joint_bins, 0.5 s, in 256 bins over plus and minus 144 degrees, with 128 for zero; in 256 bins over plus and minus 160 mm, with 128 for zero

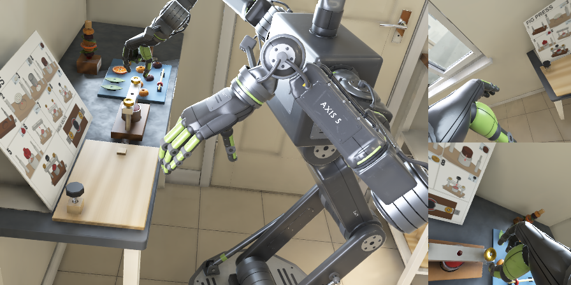R joints 121 69 -124 131 -121 87 -77, 414 -328 143, -1 1 -100, 77 -64 -1, 26, tips 15 19 125, 15 75 126, 6 44 74, -10 40 66, -21 39 60. L joints 100 79 -61 116 87 -94 36, 406 357 326, 0 0 -100, -100 0 0, 96, tips 15 12 123, 21 -106 124, 4 -106 125, -13 -107 122, -28 -104 102. Torso joints 433. Base. Camera 613 987 806, -28 -78 -56, -96 26 13

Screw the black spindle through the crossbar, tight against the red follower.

127 123 130 126 130 128 129 88 128 124 128 127 132 128 128 128 128 128 128 128 128 128 128 128 128 128 128 128 128 128 255 128 128 128 128 128 128 128 128 128 128 128 128 128 128 128 128 128 128 128
